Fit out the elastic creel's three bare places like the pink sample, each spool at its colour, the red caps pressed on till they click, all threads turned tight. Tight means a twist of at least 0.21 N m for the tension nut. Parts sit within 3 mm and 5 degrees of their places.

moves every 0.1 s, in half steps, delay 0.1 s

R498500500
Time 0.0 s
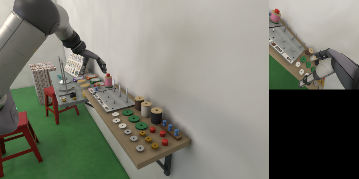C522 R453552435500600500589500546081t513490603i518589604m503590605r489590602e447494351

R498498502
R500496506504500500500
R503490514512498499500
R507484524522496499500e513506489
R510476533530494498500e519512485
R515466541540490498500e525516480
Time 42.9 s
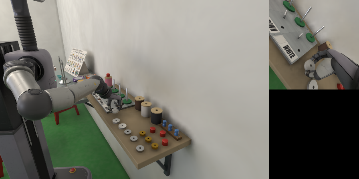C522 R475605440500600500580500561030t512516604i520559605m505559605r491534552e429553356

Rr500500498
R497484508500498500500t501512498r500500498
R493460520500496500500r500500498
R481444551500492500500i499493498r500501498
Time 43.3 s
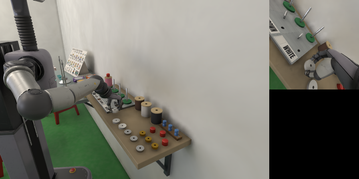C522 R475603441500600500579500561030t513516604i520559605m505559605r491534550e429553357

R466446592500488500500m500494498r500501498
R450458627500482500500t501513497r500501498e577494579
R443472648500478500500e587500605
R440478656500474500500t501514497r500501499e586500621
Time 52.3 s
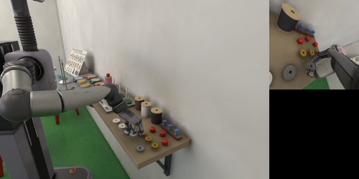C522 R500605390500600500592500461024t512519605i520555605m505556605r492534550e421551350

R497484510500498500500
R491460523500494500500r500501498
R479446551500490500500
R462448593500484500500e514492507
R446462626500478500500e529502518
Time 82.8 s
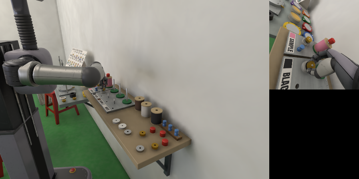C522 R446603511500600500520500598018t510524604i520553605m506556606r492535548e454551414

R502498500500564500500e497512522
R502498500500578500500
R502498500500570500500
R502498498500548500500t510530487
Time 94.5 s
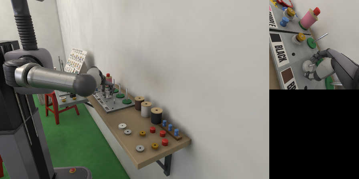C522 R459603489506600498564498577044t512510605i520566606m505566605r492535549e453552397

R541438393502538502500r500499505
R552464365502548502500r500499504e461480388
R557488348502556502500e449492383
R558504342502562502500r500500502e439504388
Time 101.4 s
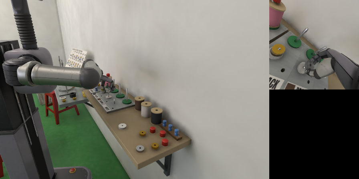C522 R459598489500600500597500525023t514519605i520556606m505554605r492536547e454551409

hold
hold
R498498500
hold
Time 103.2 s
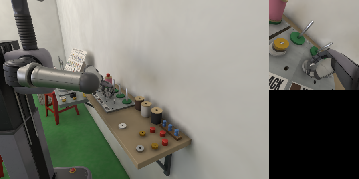C522 R459606489501600503597499525023t513519604i520556606m505555605r492536547e454555408

Rt501513498i499492498m500495499
R498498502t500504499i500497499m500498499
Rt500499500i500501500m500501500
R500494500t500498500i500502500m500502500
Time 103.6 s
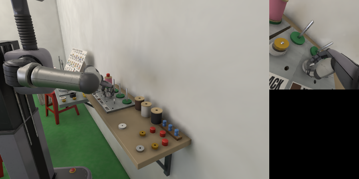C522 R459606489501600503597499525025t513519605i520556606m505555605r492536547e454555408

R500476498t500497500i499504500m500503500
R505456488500502500500t500496500i500504500m500504500
R525446454500506500500t500493500i500509500m500509500r500499504e499474450
R547452413500510500500t500496500r500498505e490476406
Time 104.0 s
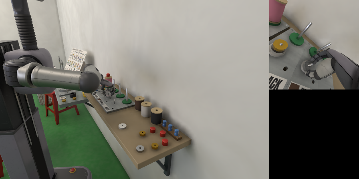C522 R459603489501600503597499525031t512516605i519560606m505558605r492536547e454554407

R566468376500514500500t500498500i500505499r500498506e476484375
R577486353498516500500r500499505e463484360
R581498345498518500500e449492357
R582504343496520500500r500500502e440494365
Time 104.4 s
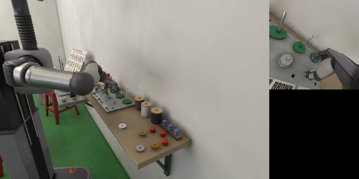C522 R469597472501600503598499519042t512512605i520566605m505566605r492534553e451550390

R582504343498522500500
R582506343496522500500r500500501
R582506341496522500500i500499500
R584506342498522500500e433496422
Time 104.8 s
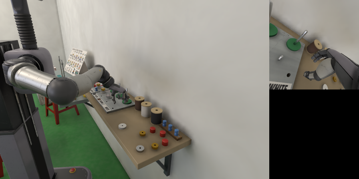C522 R483598447500600502600499508042t512512605i520567605m505566605r492534555e442549370

R584504342498522500500e438500436
R584506342498522500500e445500447
R583506345498518500500e453496459
R579512351498516500500e466498472
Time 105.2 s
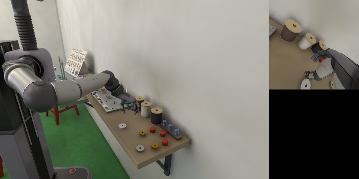C522 R499599418500600501600500494041t512512605i520566605m505566605r492534555e430548357

R563526382498512500500e475508482
R543538417498510500500
R521536455
R509524481
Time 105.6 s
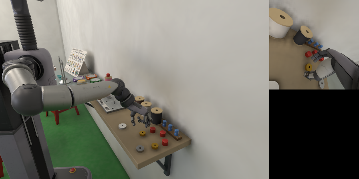C522 R509603399499600500599501487041t512512605i520566605m505566605r492534555e427549355

hold
R500502500
hold
hold
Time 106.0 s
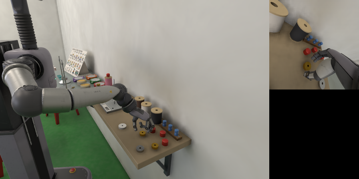C522 R510606398500600500599500486041t512512605i520566605m505566605r492534555e427550355

hold
hold
R498498504
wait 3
R500512502t500505500i500496500m500496500e500514500
R500526504i500495500m500495500
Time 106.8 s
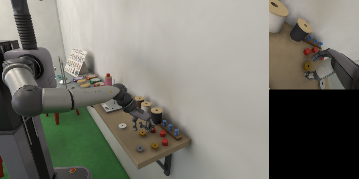C522 R510606398500600500599500487041t512512605i520566605m505566605r492534555e427550355

R498528504t500505500m500495500
R498518504t500505500i500496500m500495500
R498508502t500505500i500496500m500495500
Rt500505500i500496500m500495500
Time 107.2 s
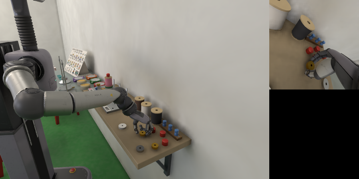C522 R510610398500600500599500487029t512518605i520560605m505560605r492534555e428552355

Rt500505500i500496500m500495500
Rt500503500i500496500m500497500
Rt500500499i500496501m500501500
R498498502i500498500
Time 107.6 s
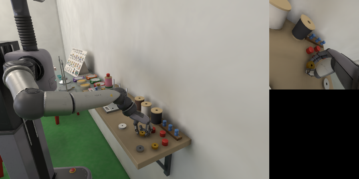C522 R510610398500600500599500487023t513520605i520556605m505556606r492534555e428552355

R498492502t501508498m500496498
R498482502t501515497i499497498m500493498r500500498
R500466502t501512498m500494499
R500456502t501511498i499495499m500494499r500500497
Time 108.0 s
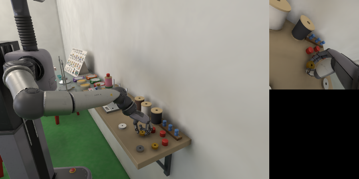C522 R510608398500600500599500487021t513523604i520556605m505556605r492534554e427551355

R500462502i500494499m500493498
Rr500500498
Rt500511497r500500498
Rr500500498
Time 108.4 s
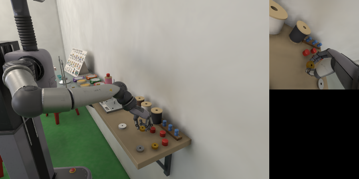C522 R510604398500600500599500487021t513522605i520556605m506556606r492534552e427550355

hold
Rr500500498
R495484508500496498500
R487460521500488498500
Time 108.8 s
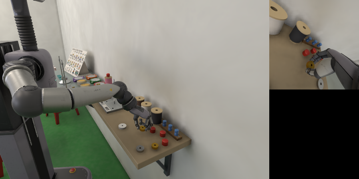C522 R510603398500600500599500487021t513522604i520556605m506556606r492534550e427550355

R471446550500474500500t501511497r500501498
R451448589500458500500
R434462624500444500500e506494506
R423474643500432500500e510500507
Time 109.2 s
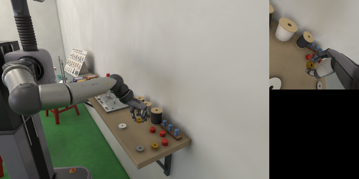C522 R505596407500600500600500502021t513522604i520556605m506556606r492535548e427548354

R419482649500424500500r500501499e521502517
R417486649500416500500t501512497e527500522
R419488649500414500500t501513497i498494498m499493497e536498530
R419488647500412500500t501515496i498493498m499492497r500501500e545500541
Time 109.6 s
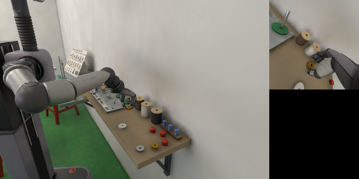C522 R490593433500600499587500548021t513522604i520556605m506556606r492536547e431548357

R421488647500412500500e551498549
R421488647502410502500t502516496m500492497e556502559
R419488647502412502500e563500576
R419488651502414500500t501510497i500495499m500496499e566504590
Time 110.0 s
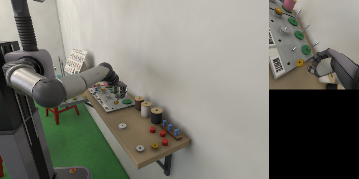C522 R479592454500600500559500581004t514533602i519551604m505549603r492536547e437547364

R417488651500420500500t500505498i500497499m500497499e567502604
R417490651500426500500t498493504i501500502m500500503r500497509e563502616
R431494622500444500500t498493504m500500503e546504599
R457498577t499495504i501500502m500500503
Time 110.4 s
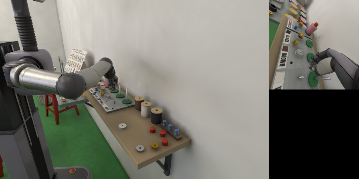C522 R464590480500600500514500599002t513533603i519549605m505547605r492534553e450548384

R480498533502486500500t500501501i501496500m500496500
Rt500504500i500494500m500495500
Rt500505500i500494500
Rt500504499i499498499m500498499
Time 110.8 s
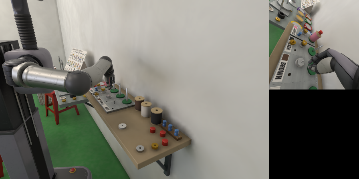C522 R462590484500600500508500600000t513534604i520545606m505543605r492533556e451548387

Rt501508497i499496498m500497498r500501498
Rt500504498i499501499
Rt499490502i501517503m499491489r500500499
Rt500473503i499533502m499489474
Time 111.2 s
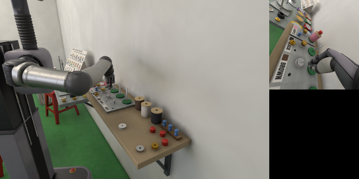C522 R462590484500600500508500600000t512535604i519542606m505542605r492534554e451548387

Rt499466502i496539500m499493464r500500501
Rt501470499i495530497m500501468r500500501
Rt501474496i496518497m501505482
Ri497512496
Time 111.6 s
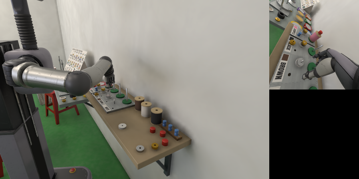C522 R462590484500600500508500600046t513499606i515581607m504535564r492534555e451548387

Ri498508497
Ri498505498
hold
hold
R489474509500500494500t500501500i500497501
